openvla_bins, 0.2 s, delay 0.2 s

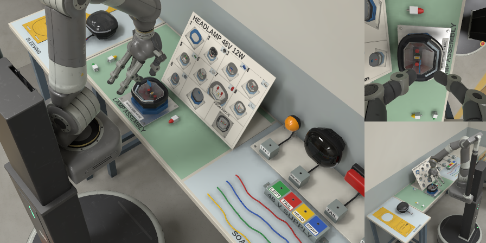R -125 -165 1643, -3 65 76, -79 44 -42, 29, tips 0 -27 175, 30 124 157, 0 25 178, -30 124 157. Camera 1322, 1 -64 -77

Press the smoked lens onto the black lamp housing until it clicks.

128 127 126 126 127 127 50 128 128 128 128 128 128 128 128 128 128 128 128
